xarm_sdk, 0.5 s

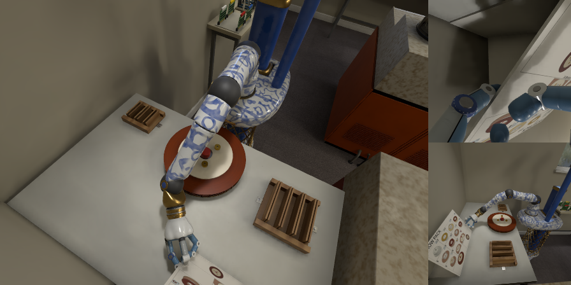R 808 159 98, 70 60 -39, -52 80 31, 9, tips 0 -1 147, 16 10 108, -16 9 108. Base. Camera 819 199 810, -53 -20 -82, -46 88 8
arm.set_servo_cartesian([808.2, 159.3, 98.0, 141.2, 60.4, 178.0])
arm.set_gripper_position(57)
arm.move_thumb(0.0, -0.8, 146.7)
arm.move_index(16.1, 9.6, 108.4)
arm.move_middle(-16.2, 9.3, 107.9)
base.move(0.0, 0.0, 0.0)

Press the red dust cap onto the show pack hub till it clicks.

arm.set_servo_cartesian([776.7, 163.7, 98.0, 138.8, 60.4, 173.8])
arm.set_gripper_position(56)
arm.move_thumb(0.0, 0.0, 146.5)
arm.move_index(16.1, 9.7, 108.3)
arm.move_middle(-16.4, 9.3, 107.8)
